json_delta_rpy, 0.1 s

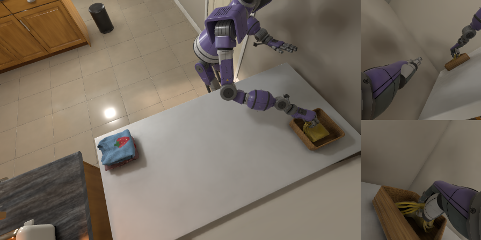R 648 -236 866, 58 8 -81, 81 1 58, 5, tips 15 39 124, 22 58 126, 4 59 126, -12 52 122. L 346 182 876, 69 -26 -67, -63 24 -74, 29, tips 55 -104 74, 27 -144 97, 4 -153 102, -17 -145 97. Base. Camera 339 -979 1833, -32 35 -88, 84 53 -9

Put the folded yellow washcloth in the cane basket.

{"right": {"position": {"x": -0.3, "y": -0.2, "z": -0.9}, "rotation": {"roll": -0.1, "pitch": 0.2, "yaw": 0.4}, "grip": 0.00}, "left": {"grip": 0.30}}
